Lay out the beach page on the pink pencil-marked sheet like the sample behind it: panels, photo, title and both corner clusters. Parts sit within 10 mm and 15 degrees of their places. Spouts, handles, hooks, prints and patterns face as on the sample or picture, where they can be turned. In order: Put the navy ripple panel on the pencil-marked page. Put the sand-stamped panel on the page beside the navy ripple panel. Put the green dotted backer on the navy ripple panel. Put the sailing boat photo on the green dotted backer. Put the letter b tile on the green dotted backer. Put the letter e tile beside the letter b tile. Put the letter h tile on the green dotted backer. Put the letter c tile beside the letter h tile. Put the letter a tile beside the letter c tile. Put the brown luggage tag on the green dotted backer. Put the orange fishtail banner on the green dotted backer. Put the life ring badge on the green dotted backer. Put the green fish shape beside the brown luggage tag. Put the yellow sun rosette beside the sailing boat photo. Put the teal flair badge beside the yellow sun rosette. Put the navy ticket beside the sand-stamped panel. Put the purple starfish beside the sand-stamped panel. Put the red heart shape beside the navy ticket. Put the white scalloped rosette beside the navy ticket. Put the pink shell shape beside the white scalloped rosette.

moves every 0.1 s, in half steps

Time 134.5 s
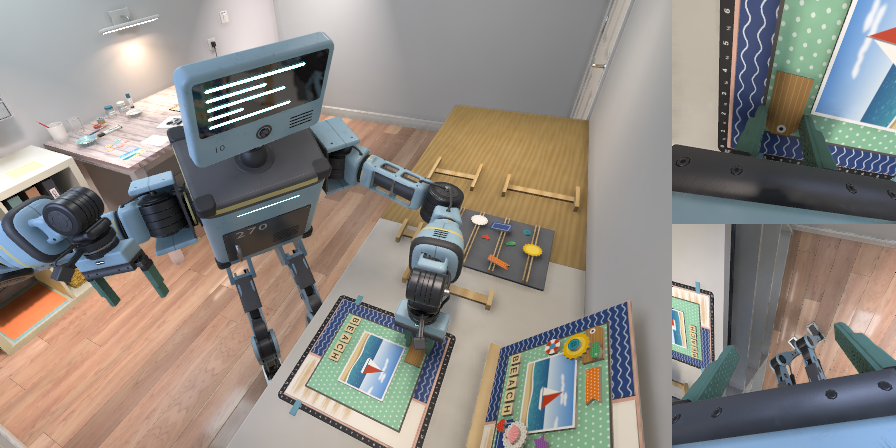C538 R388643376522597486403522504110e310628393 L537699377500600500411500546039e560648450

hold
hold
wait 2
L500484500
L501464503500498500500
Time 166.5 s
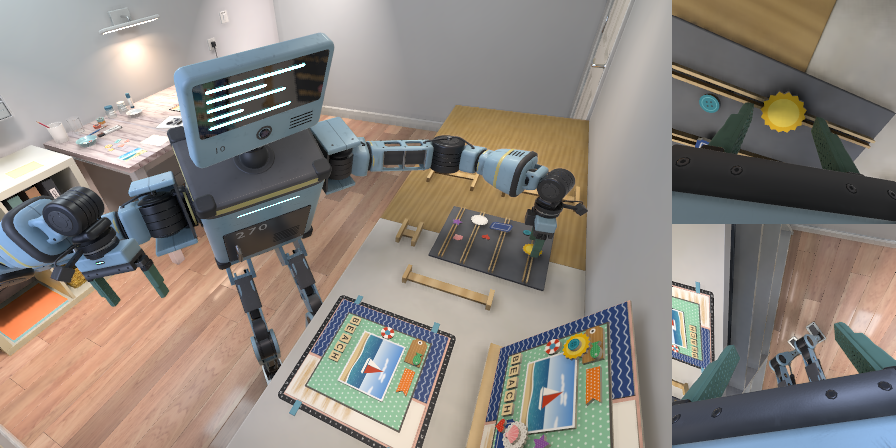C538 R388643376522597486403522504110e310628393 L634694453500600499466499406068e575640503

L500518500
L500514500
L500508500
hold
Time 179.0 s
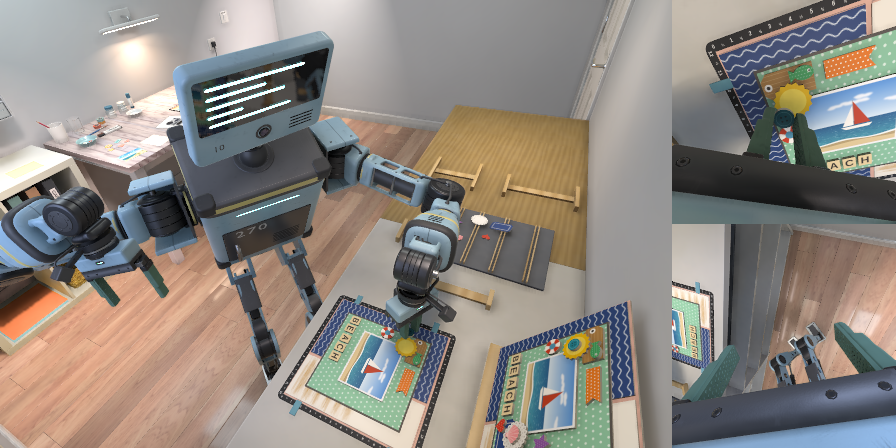C538 R388643376522597486403522504110e310628393 L530688379500600500416500446022e560645449

L490542492499502502500
L496530498
L500522500
L502518501
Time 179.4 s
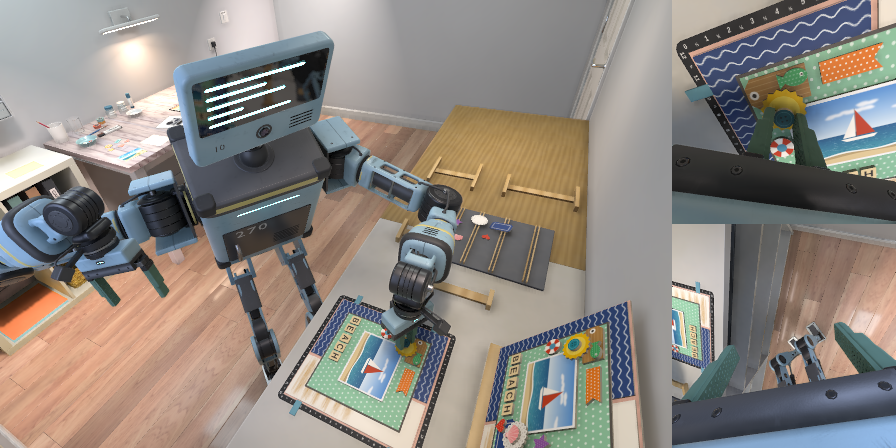C538 R388643376522597486403522504110e310628393 L529696377500600500415500447022e559649448

hold
hold
L500500500
hold
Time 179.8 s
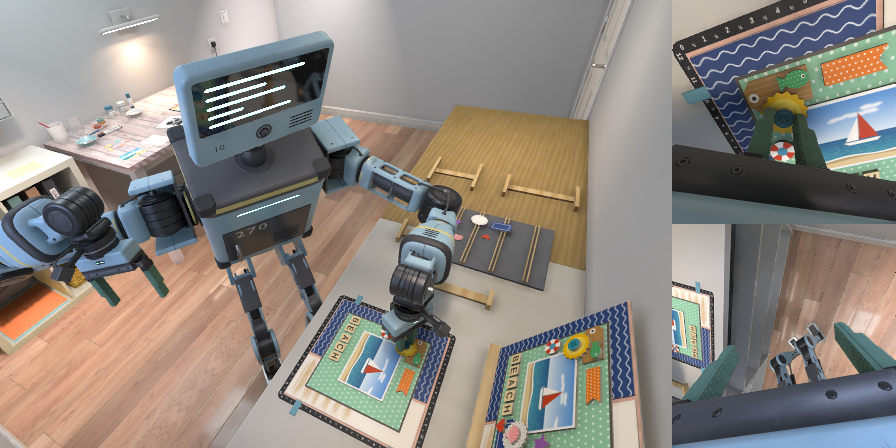C538 R388643376522597486403522504110e310628393 L529697378500600500415500447022e559649449

L500500500500500500510
L500500500500500500506
hold
hold
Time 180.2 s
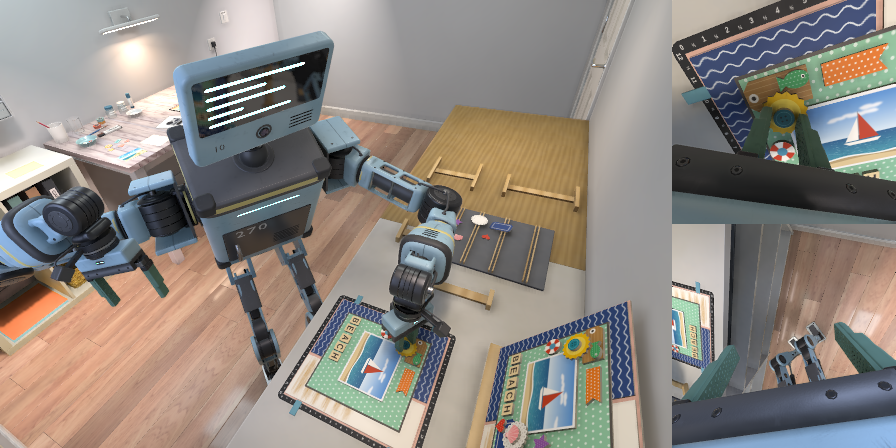C538 R388643376522597486403522504110e310628393 L529697378500600500415500447028e559649449

hold
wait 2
L500484500
L501464503
L514446514498498499500e514470512
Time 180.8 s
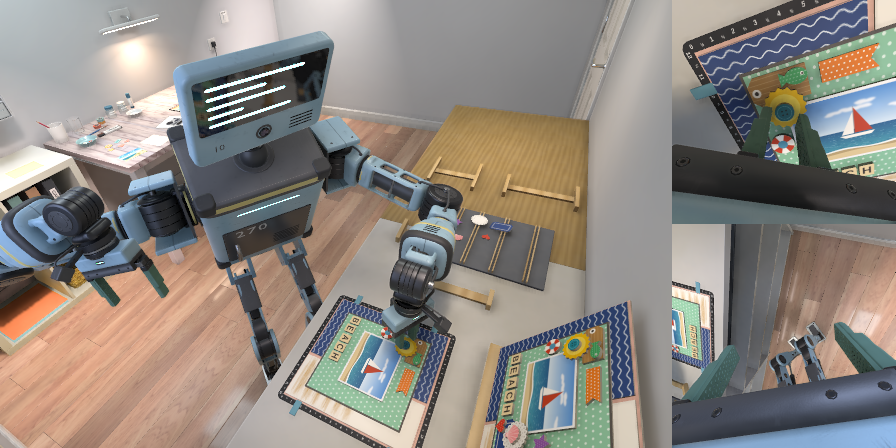C538 R388643376522597486403522504110e310628393 L529692378500600500415500447028e559648449

L530442532499496497524e527466530
L552454558499494497500e539478559
L569470580497494497500e547488586
L580478589497492497500e547488601
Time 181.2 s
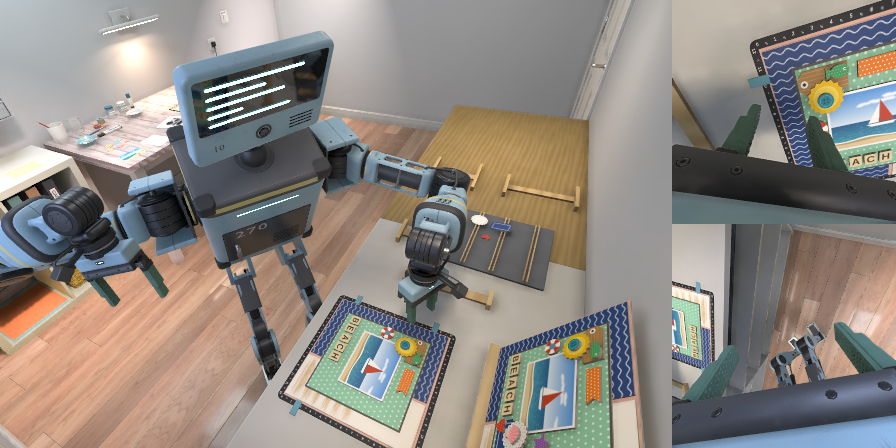C538 R388643376522597486403523504110e310628393 L542683392503600497418501443052e567643461

L580484591498492495500e541490607
L578486590498492495500e533488610
L580488591498492495500
L580490589497492497500
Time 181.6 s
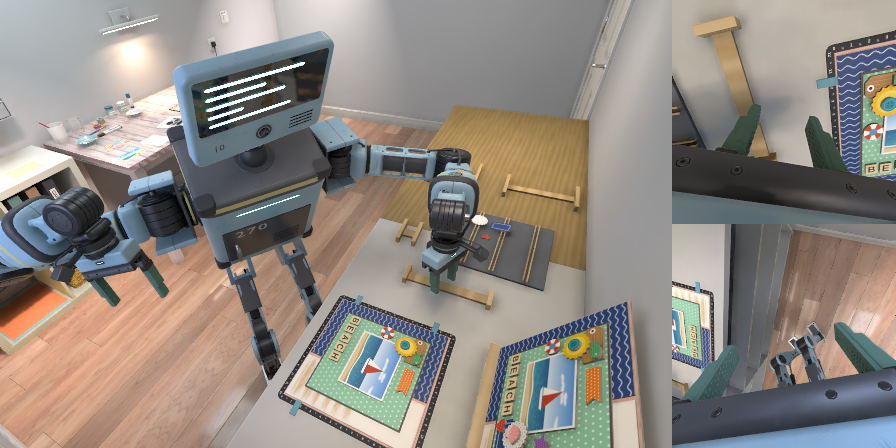C538 R388643376522597486403523504110e310628393 L559680411506600495421502438052e574640484

L582492590497492497500
L582494590497492497500
L580496591498492495500
L580500591496492494500
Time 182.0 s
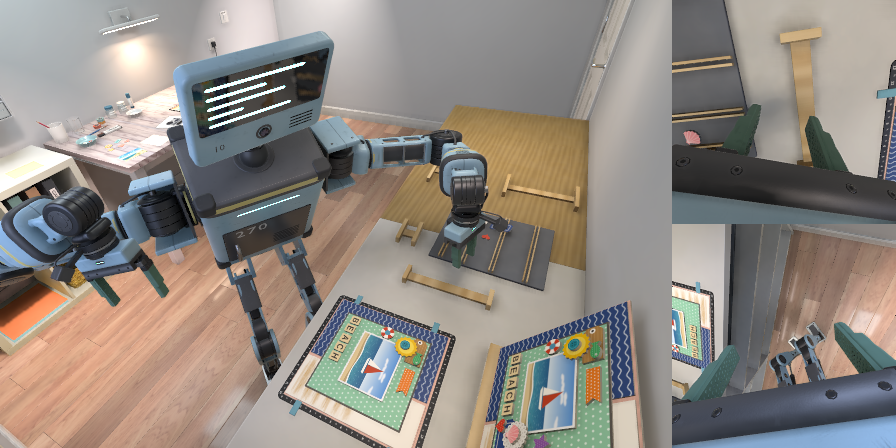C538 R388643376522597486403523504110e310628393 L576679431510599493425502434052e574637508

L580502589495492496500
L580504589497492497500
L580508591497492497500
L580510589495492496500
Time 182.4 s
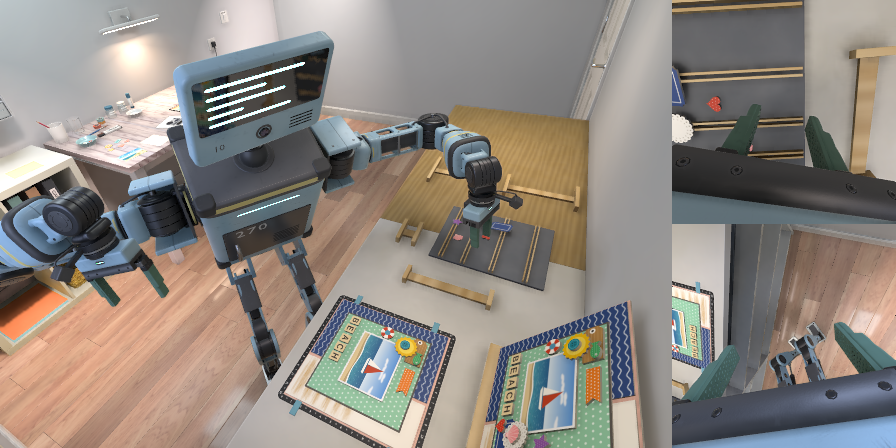C538 R388643376522597486403523504110e310628393 L594680450513599490429502429052e569633528

L580510589496492494500e468482567
L580514591496492494500e468486556
L579516588495492496500e469488550
L576518585497492497500e477492536
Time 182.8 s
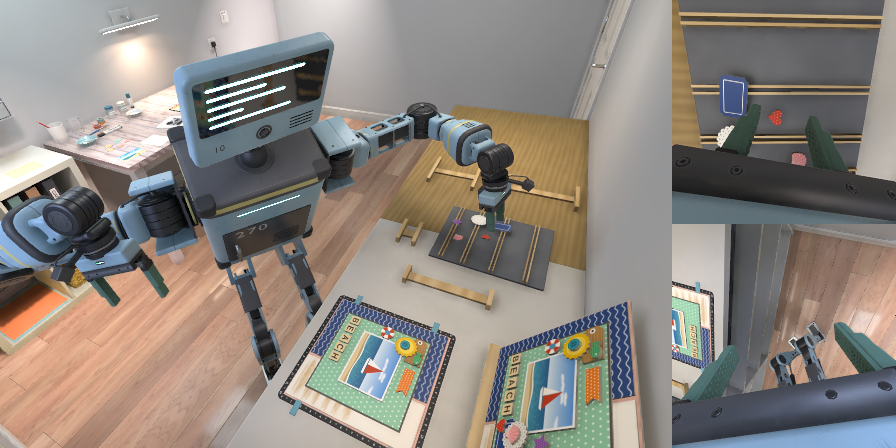C538 R388643376522597486403523504110e310628393 L611683470517598488434502425052e562629541

L570518578497492497500
L552514558497494497500
L532510537
L517504518
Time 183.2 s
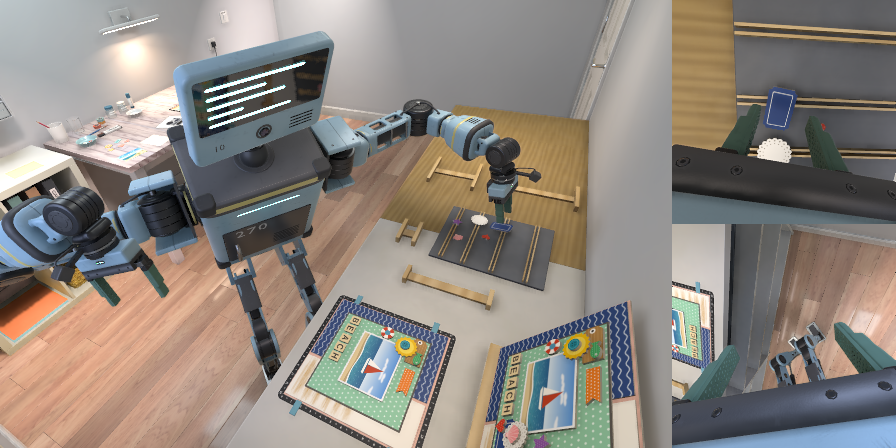C538 R388643376522597486403522504110e310628393 L621686481519597487436502423052e559628545

hold
L500500500
hold
L501502498
L502510496
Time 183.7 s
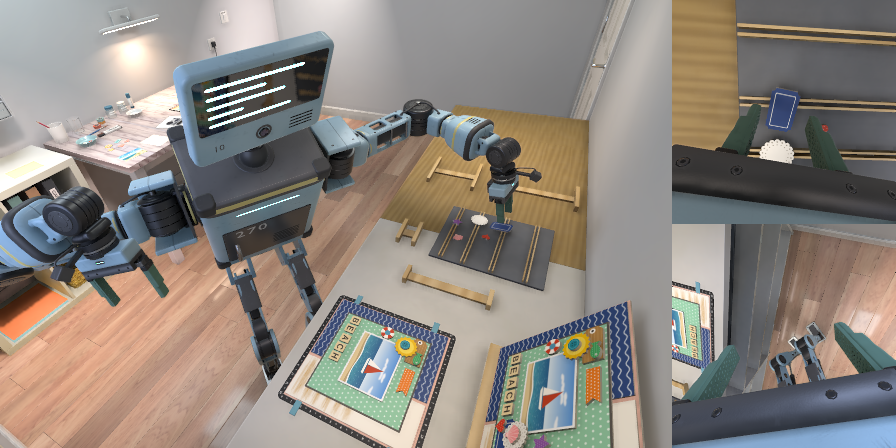C538 R388643376522597486403522504110e310628393 L621686481519597487436502423052e559628545

L504522495498498499500
L506530496
L506532496
L506528496
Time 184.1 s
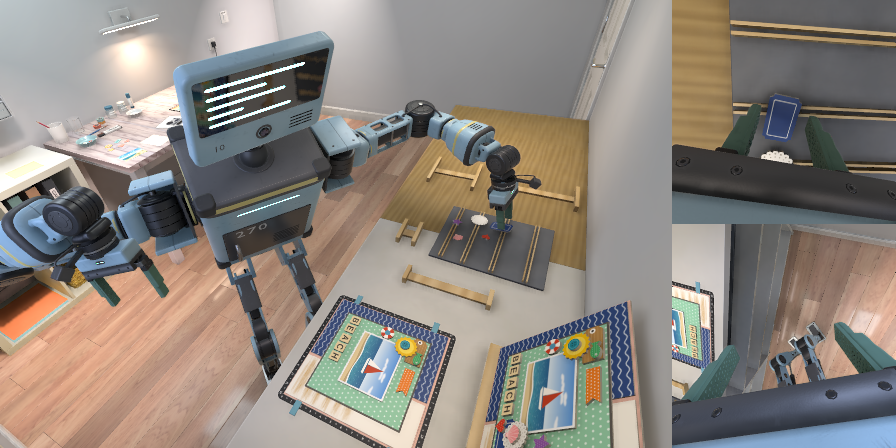C538 R388643376522597486403522504110e310628393 L623693480519597486437501422052e560629544

L506522496
L503516497
L503514499
hold
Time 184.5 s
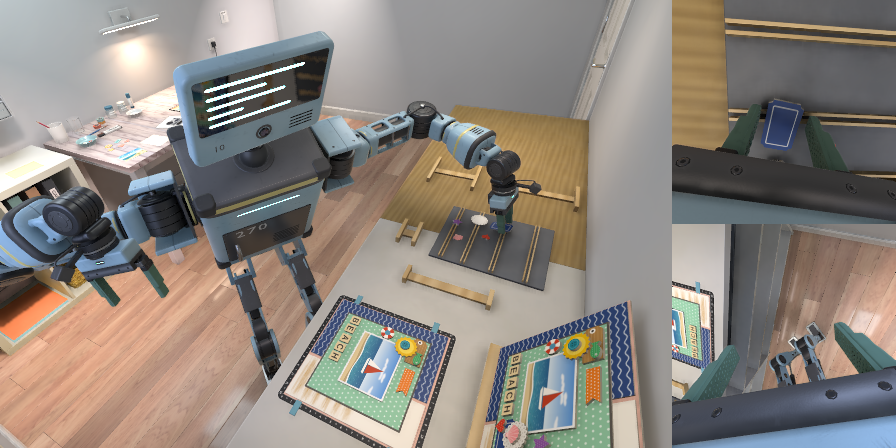C538 R388643376522597486403522504110e310628393 L623696480519597486437502422052e561629543

hold
hold
L500500500500500500485
hold
hold
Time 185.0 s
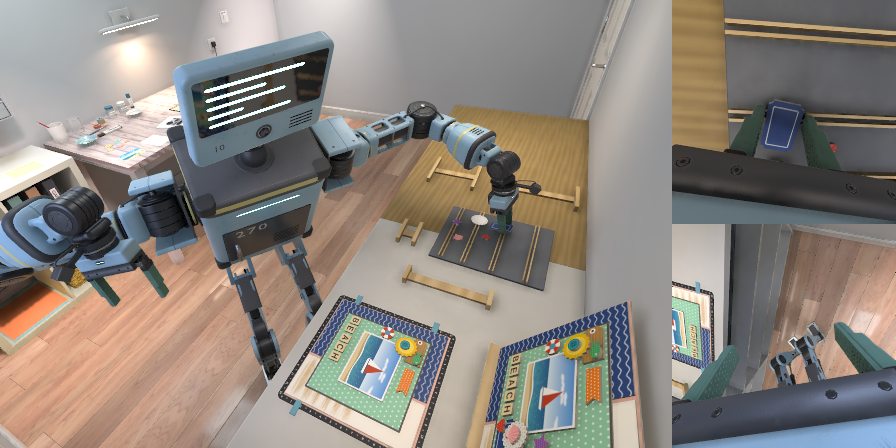C538 R388643376522597486403522504110e310628393 L623696480519597486437502422039e561629543

hold
hold
hold
L498482499
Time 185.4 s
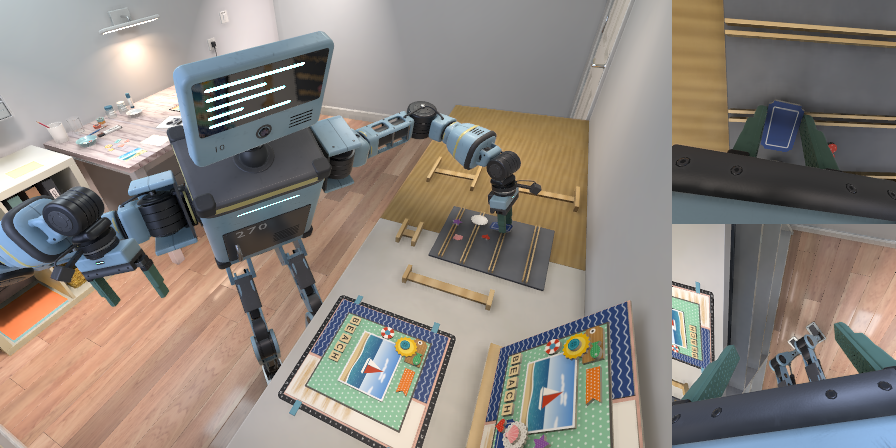C538 R388643376522597486403522504110e310628393 L623696480519597486437502422039e561629543

L495462496
L481448484502506501500
L459448464504512502500
L432464440506518500500
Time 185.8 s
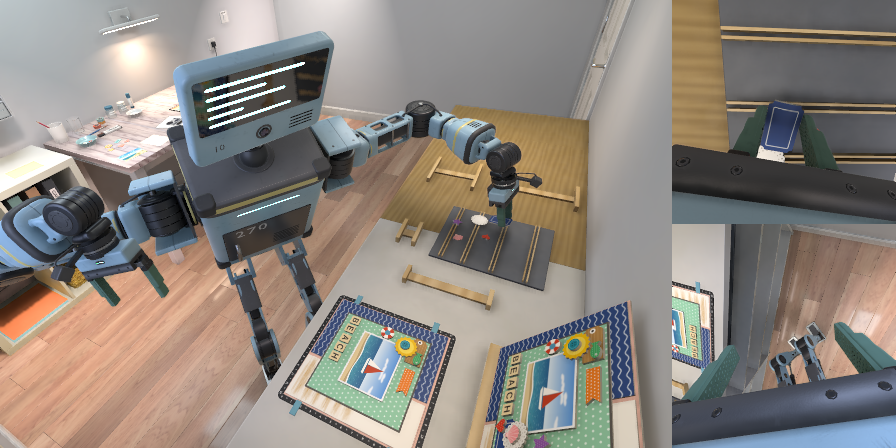C538 R388643376522597486403522504110e310628393 L619686476518597487434502425039e561628543

L412482423506524500500
L404492418506526500500
L401494419506526500500
L401496419506526502500
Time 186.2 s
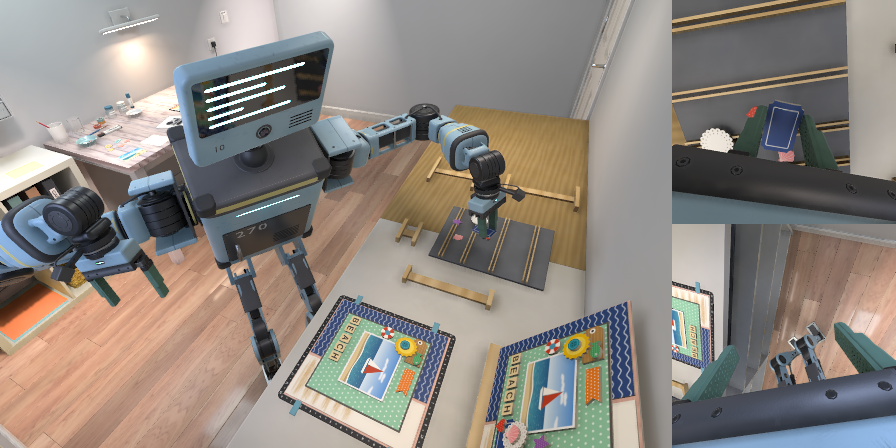C538 R388643376522597486403522504110e310628393 L599684459516598488421506439039e564630538

L402496417507526503500
L402496417507526503500
L402498417506526502500
L404498418506526502500e530524411
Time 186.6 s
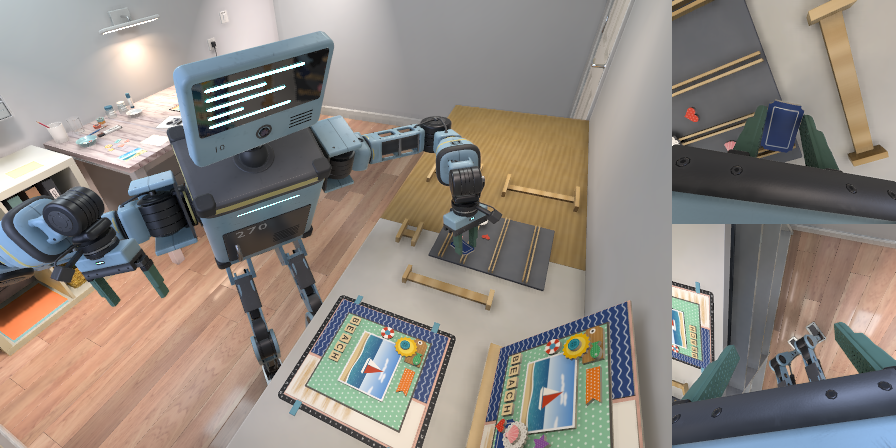C538 R388643376522597486403522504110e310628393 L578683441513599490411508456039e571635523

L404498418506526502500e525520400
L404498418506526502500e520516394
L402502417506526502500e511518382
L402502417506526502500e502518378
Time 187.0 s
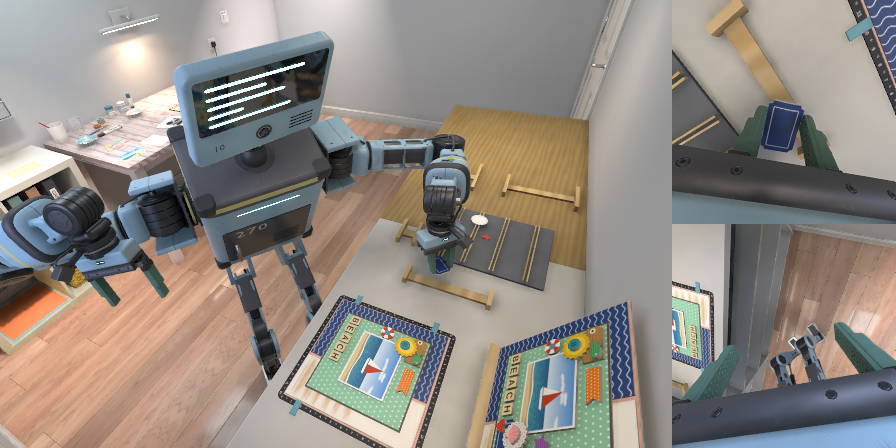C538 R388643376522597486403522504110e310628393 L556683423510599493404508474039e575639499

L404502418506526502500e492514376
L404504418504526502500
L402504417503526503500
L401504419503526503500
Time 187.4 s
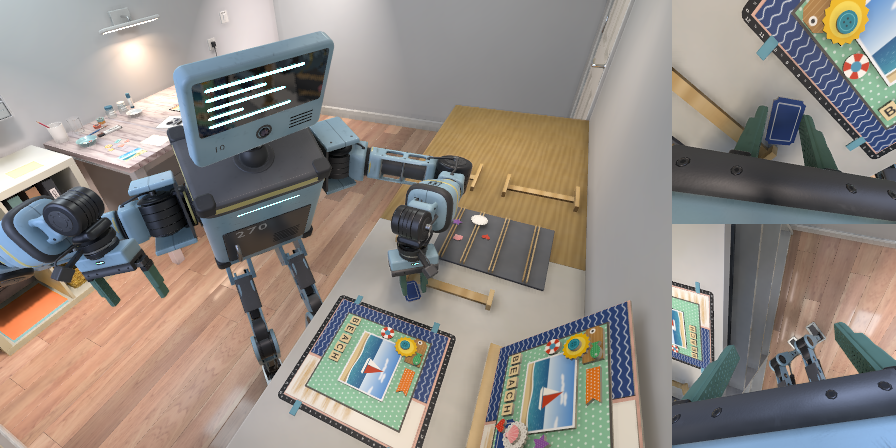C538 R388643376522597486403522504110e310628393 L535683405507600495400507494037e571642472

L421504433504522502500
L462502467502512501500
hold
hold
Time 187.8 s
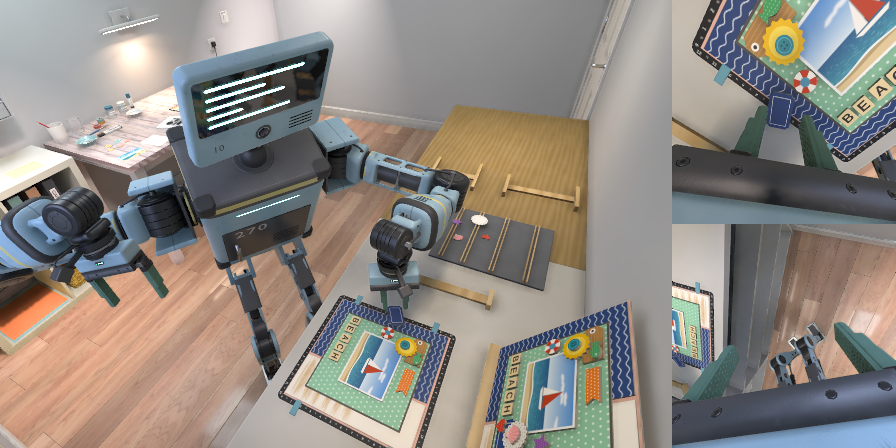C538 R388643376522597486403522504110e310628393 L525684396506600496400506504037e566643459

L500500500500500500500
L498502499500500500515
L500504504497498503500
L506508511493496508500
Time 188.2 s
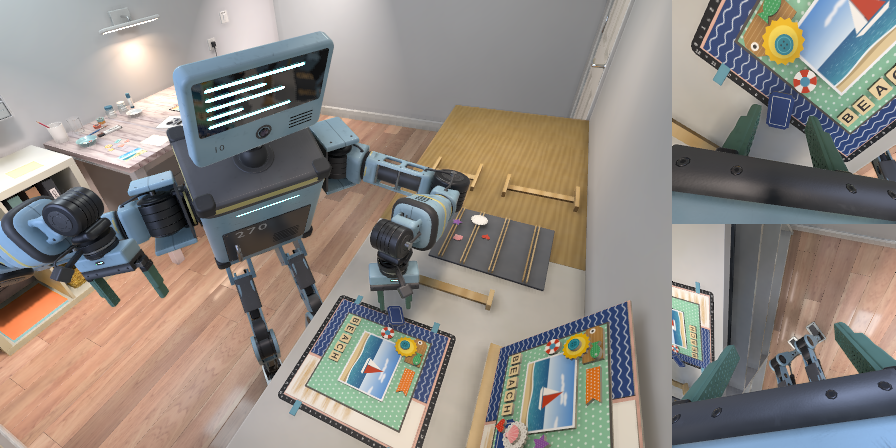C538 R388643376522597486403522504110e310628393 L525684396505600495400506504052e567644460

L509516515488494513500
L510520517486494514500
L507520514489494511500
L505514509493496506500
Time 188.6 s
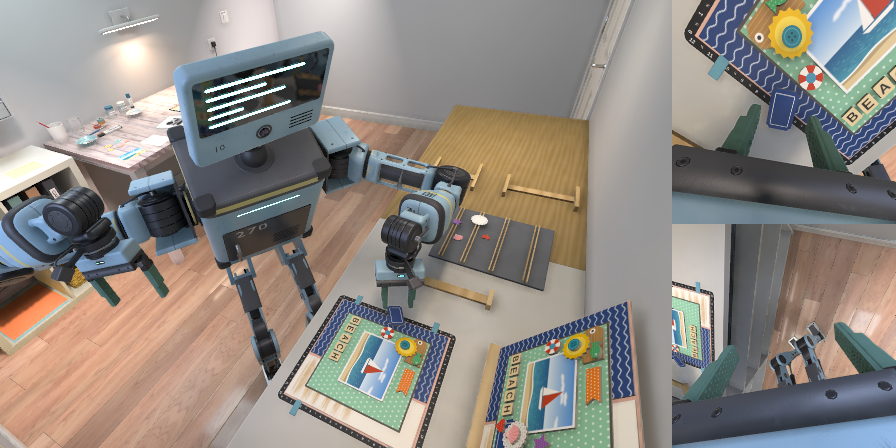C538 R388643376522597486403522504110e310628393 L527688400497599486400497499052e570647470

L501508503
L500502500499500502500
L500500500
hold
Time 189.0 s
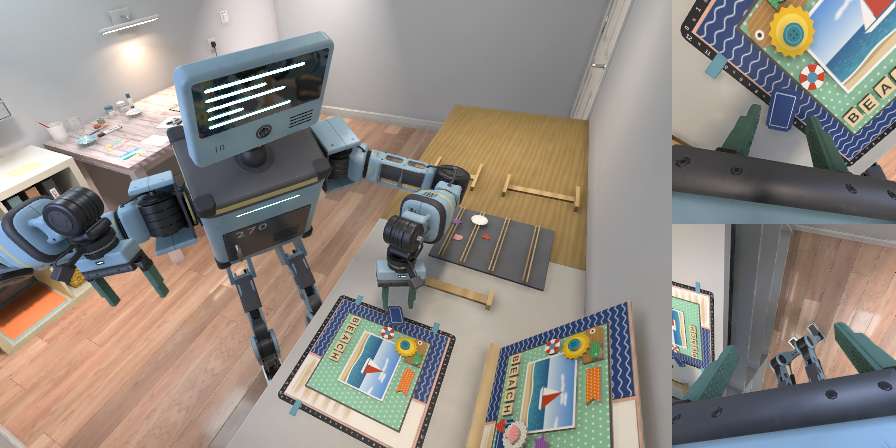C538 R388643376522597486403522504110e310628393 L527689400496599485400496499052e571648472

L500504500
L499514497
L500524496
L498530495
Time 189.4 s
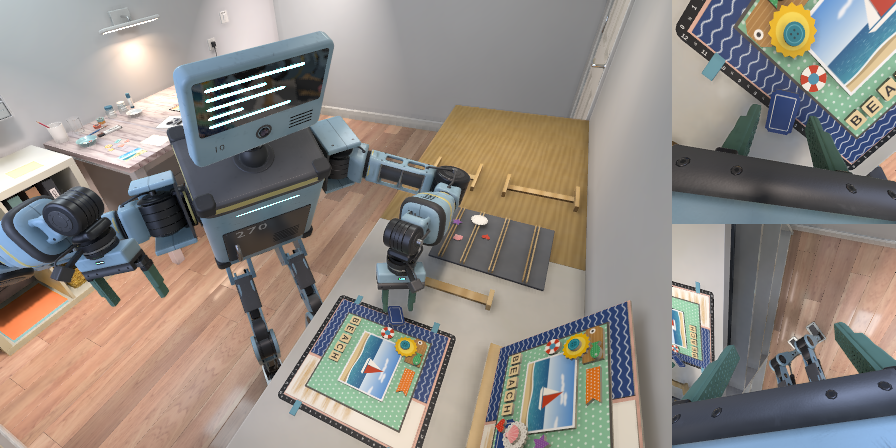C538 R388643376522597486403522504110e310628393 L527691399496599485400496499052e570649472

L498532495500502500500
L499526497
L499516497
hold
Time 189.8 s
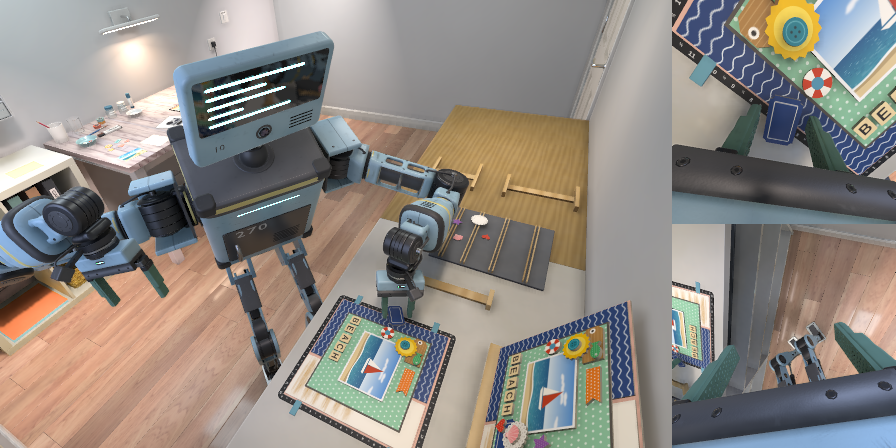C538 R388643376522597486403522504110e310628393 L527697399496599485400496500052e570651472

hold
L500500500
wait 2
L500502500
L498506499
L499508497
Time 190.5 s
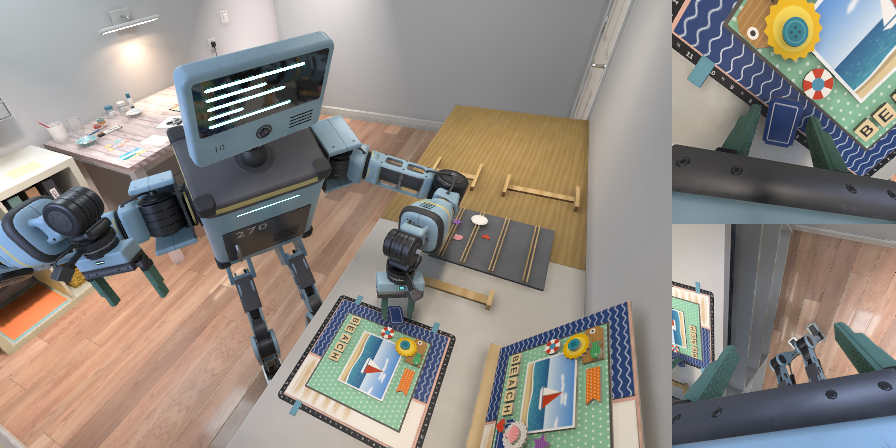C538 R388643376522597486403522504110e310628393 L527698398496599485400496500052e570652472

L499508497
L500506500
L500504500
hold
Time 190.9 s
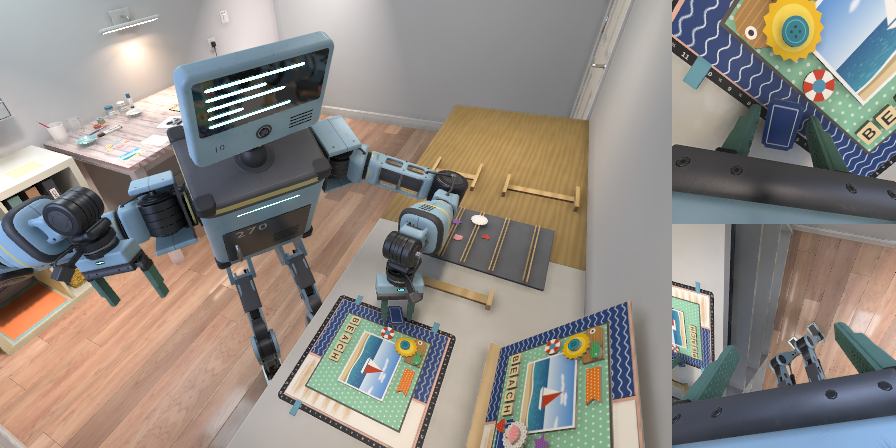C538 R388643376522597486403522504110e310628393 L527699398496599485400496500052e569653472

L498502499
hold
L500500500
L500500500500500500485
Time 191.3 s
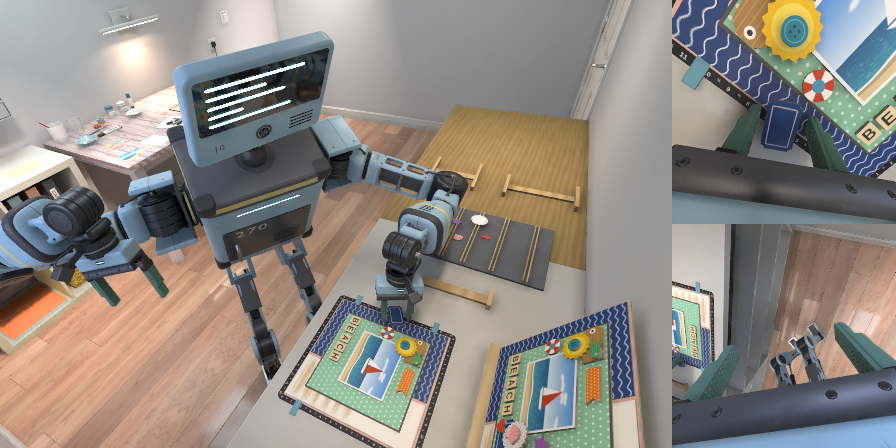C538 R388643376522597486403522504110e310628393 L526699398496599485400496500052e569653471

hold
hold
hold
hold
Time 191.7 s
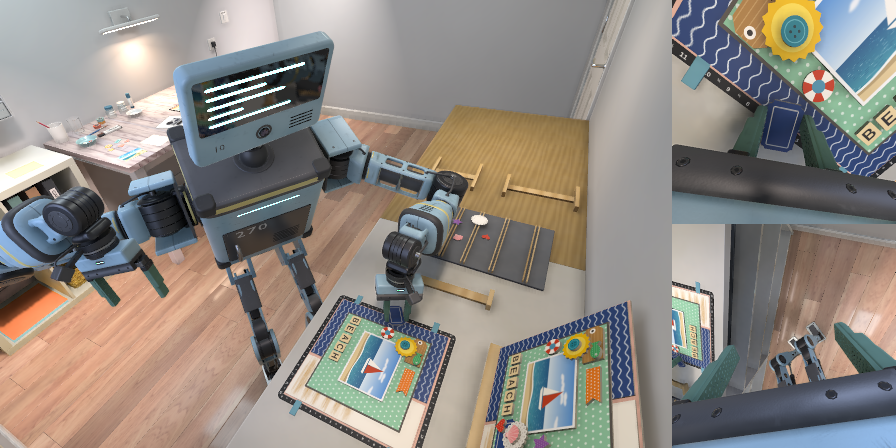C538 R388643376522597486403522504110e310628393 L526699398496599485400496499039e569653471

hold
L500480500
L499460497
L483444484503504499500
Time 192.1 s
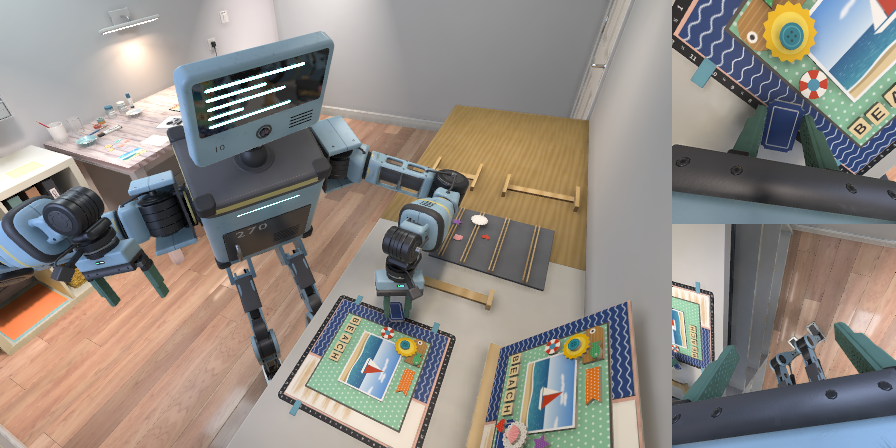C538 R388643376522597486403522504110e310628393 L526694398496599485400496500039e570651471

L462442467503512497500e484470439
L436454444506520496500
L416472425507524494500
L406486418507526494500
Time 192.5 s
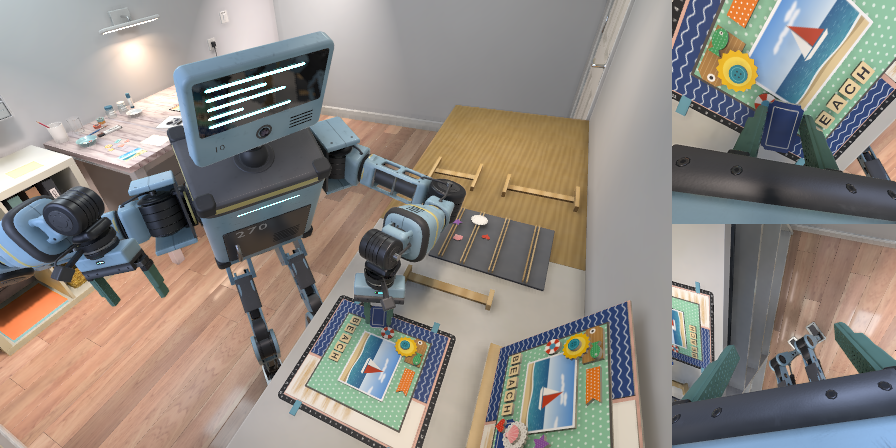C538 R388643376522597486403522504110e310628393 L511685384497599490401499515039e562646452

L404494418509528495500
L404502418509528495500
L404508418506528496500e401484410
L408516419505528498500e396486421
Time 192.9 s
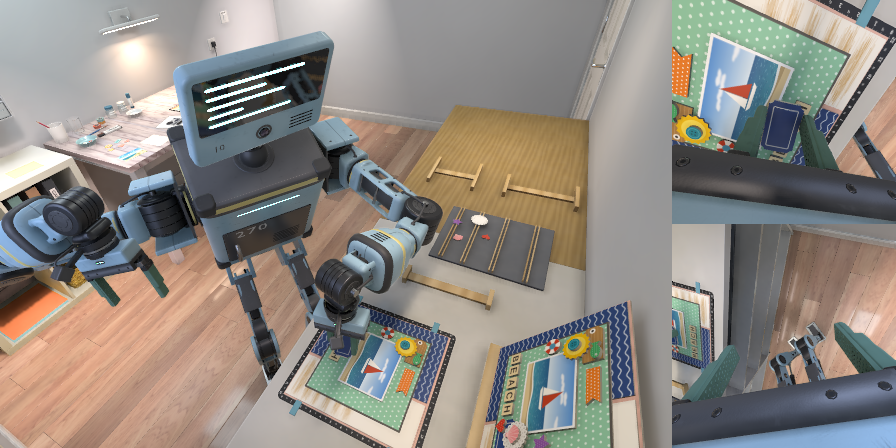C538 R388643376522597486403522504110e310628393 L490686367499600497406500535039e542644430

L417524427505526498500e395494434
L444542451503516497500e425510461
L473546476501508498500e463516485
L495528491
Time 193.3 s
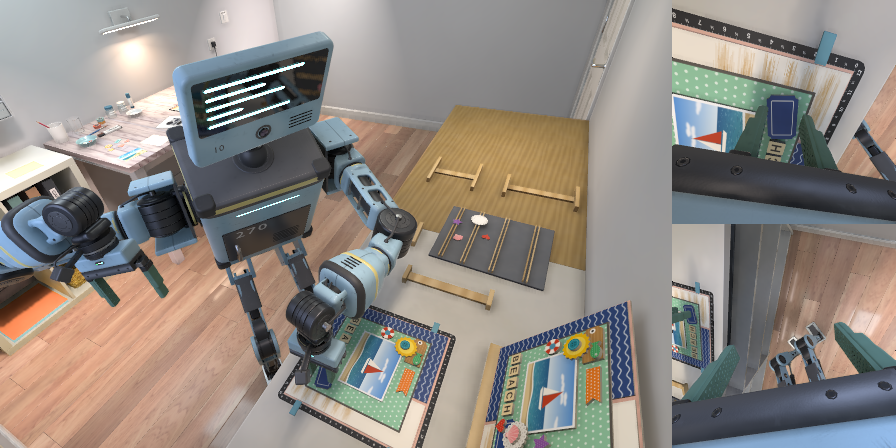C538 R388643376522597486403522504110e310628393 L480693358501600500411500545037e525645420

L501508498
hold
L500500500500500500509
L499502497500494500500
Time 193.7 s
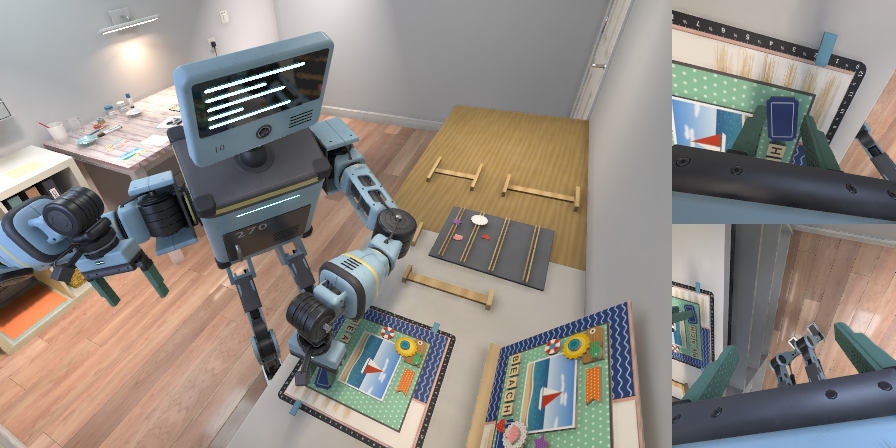C538 R388643376522597486403522504110e310628393 L480694358500600500411500545046e525645420

L500504496500486500500
L500508496500478500500
L500510494500476500500
L500514494499480502500
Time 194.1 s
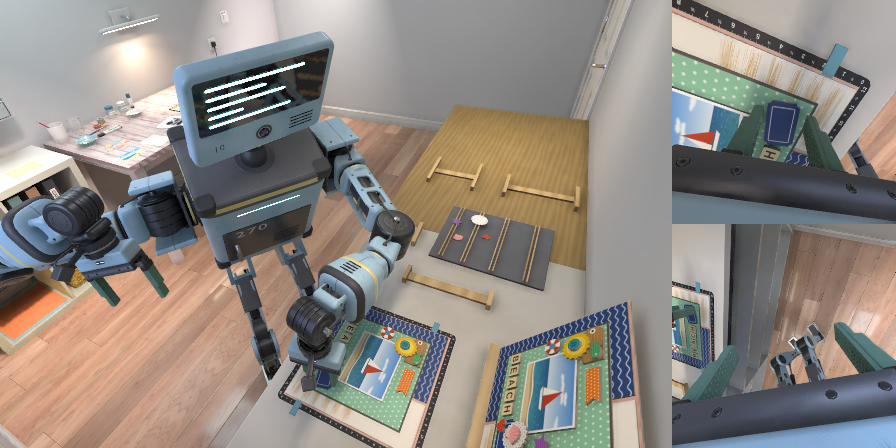C538 R388643376522597486403522504110e310628393 L480696357500600500405500531046e524646420

L502516496499486502500
L501516498500492500500
L500514500
L499510502
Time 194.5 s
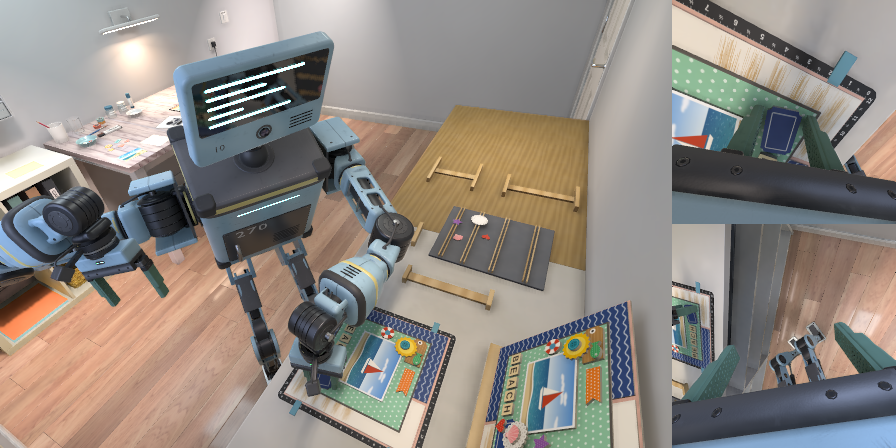C538 R388643376522597486403522504110e310628393 L480699356500600500403500526046e523648420

L500506500
hold
hold
L500500500500500500490
hold
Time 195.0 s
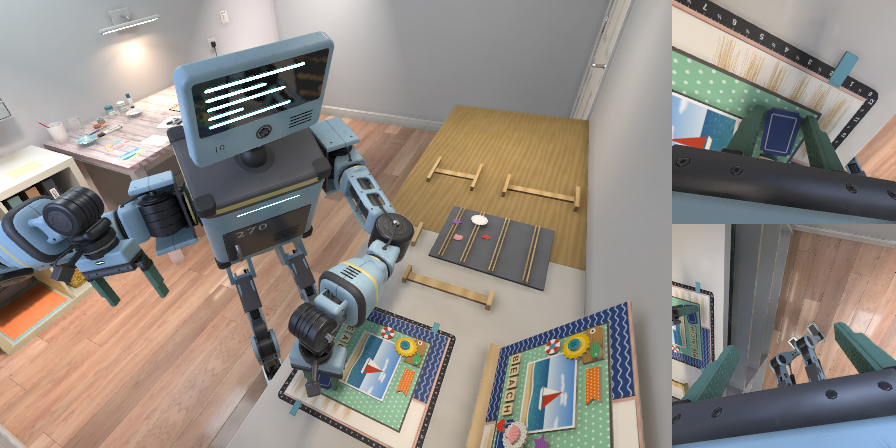C538 R388643376522597486403522504110e310628393 L480699356500600500403500526046e523648420

hold
hold
hold
hold
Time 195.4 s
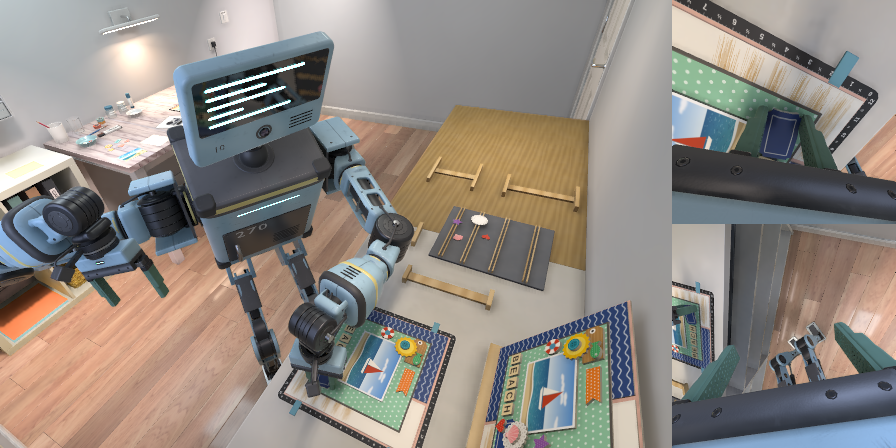C538 R388643376522597486403522504110e310628393 L480699356500600500403500526037e523648420

L498498499498506499500
L496498500498514499500
L496500500500520500500
L496500498500524500500
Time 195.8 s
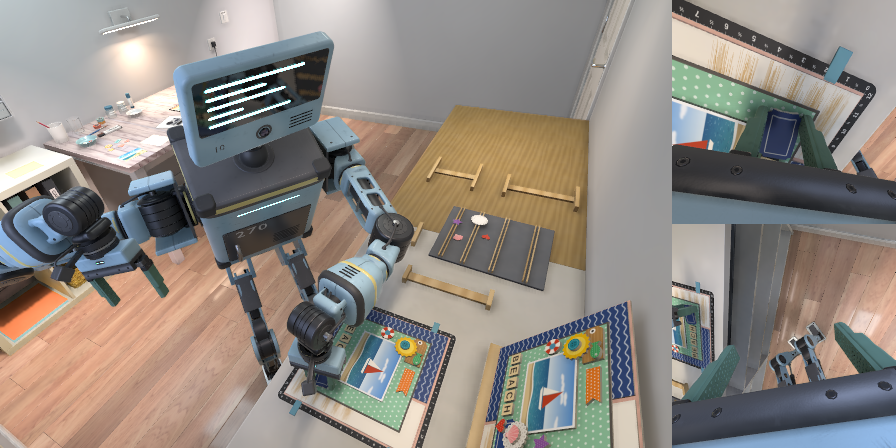C538 R388643376522597486403522504110e310628393 L479699356500600500406500534037e523648420

L496500498500522500500
L496500498500516500500
L498500499500508500500
hold
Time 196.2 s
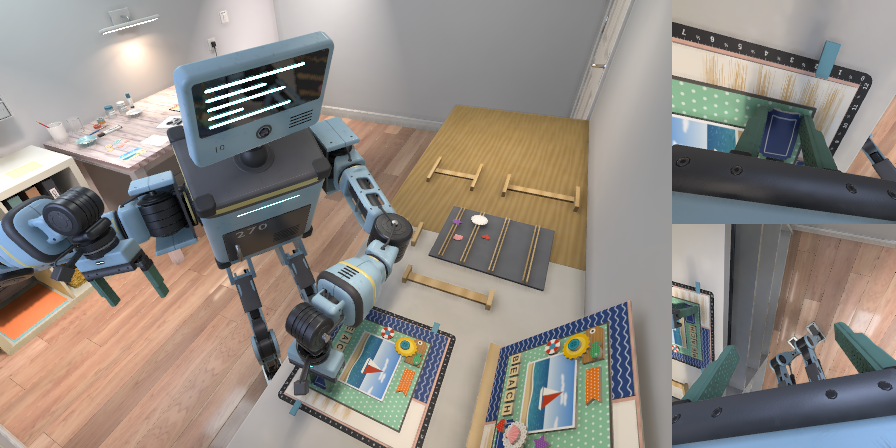C538 R388643376522597486403522504110e310628393 L478699356500600500411500546037e522648420

hold
L500500500500500500507
hold
hold
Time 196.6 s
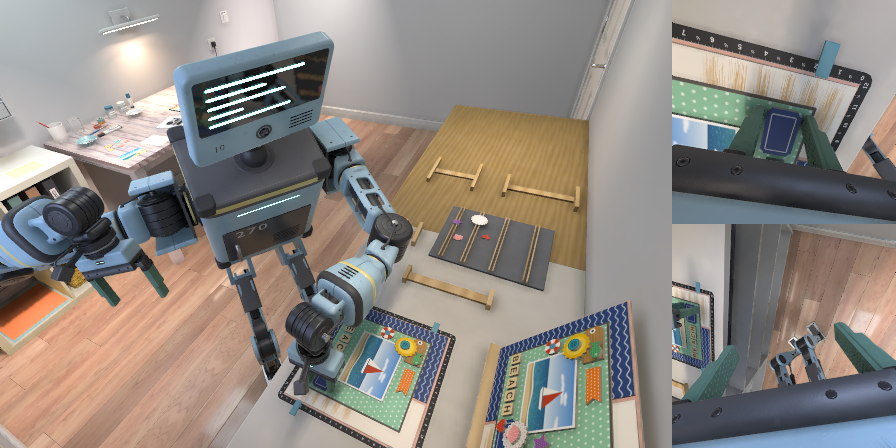C538 R388643376522597486403522504110e310628393 L478699356500600500411500546044e522648420

hold
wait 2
L500482500
L503462503
L519446516e529470508
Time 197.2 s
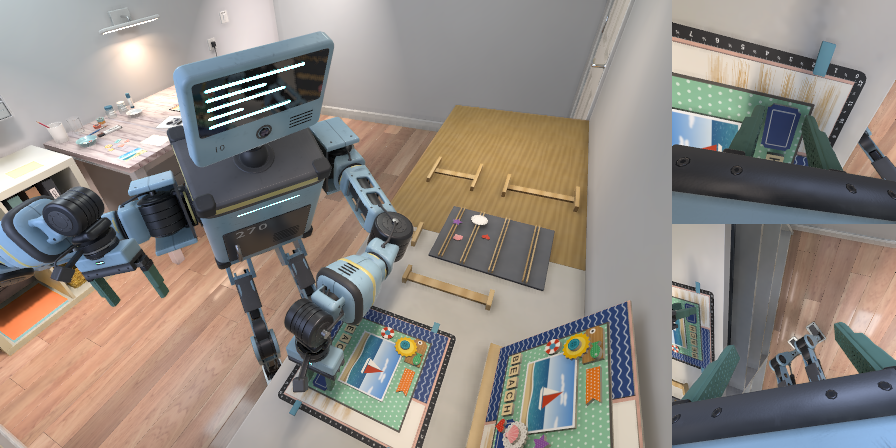C538 R388643376522597486403522504110e310628393 L479695356500600499411500546044e523646419

L540444534
L567454558500496500500
L584472575
L593482585502496501500
